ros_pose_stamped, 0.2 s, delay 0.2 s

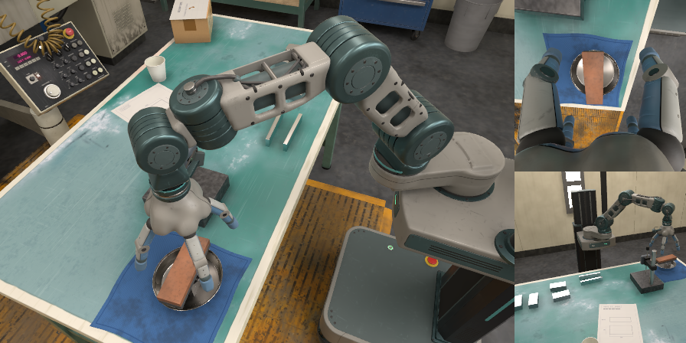R 517 411 919, 1 1 -100, -77 64 0, 160, tips 0 -92 158, 93 0 158, 0 94 157, -92 0 158. Camera 245 686 1511, 27 -61 -74, -92 -38 -3
pose: {position: {x: 0.5175, y: 0.4111, z: 0.9189}, orientation: {x: -0.427, y: 0.904, z: 0.001, w: 0.006}}
gripper: {position: 0.1604}
thumb: {thumb_x: 0.0000, thumb_y: -0.0921, thumb_z: 0.1582}
index: {index_x: 0.0933, index_y: 0.0000, index_z: 0.1577}
middle: {middle_x: 0.0000, middle_y: 0.0937, middle_z: 0.1574}
ring: {ring_x: -0.0923, ring_y: 0.0000, ring_z: 0.1580}

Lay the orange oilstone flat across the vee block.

pose: {position: {x: 0.4971, y: 0.3934, z: 0.9426}, orientation: {x: -0.427, y: 0.904, z: 0.001, w: 0.001}}
thumb: {thumb_x: 0.0000, thumb_y: -0.0932, thumb_z: 0.1580}
index: {index_x: 0.0934, index_y: 0.0000, index_z: 0.1579}
middle: {middle_x: 0.0000, middle_y: 0.0942, middle_z: 0.1575}
ring: {ring_x: -0.0940, ring_y: 0.0000, ring_z: 0.1576}
